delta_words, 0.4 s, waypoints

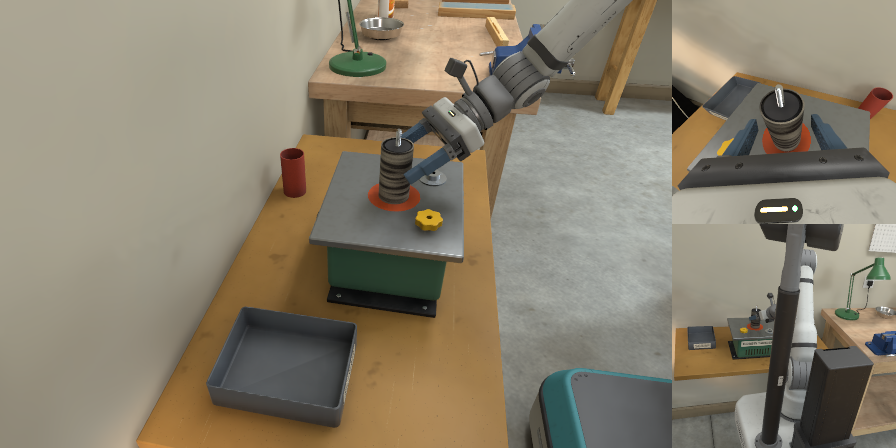R 108 416 691, -82 53 -22, -26 0 97, 76. Camera 632, -1 62 78, 100 1 0

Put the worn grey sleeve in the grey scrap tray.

R left 19 near 5 close 26
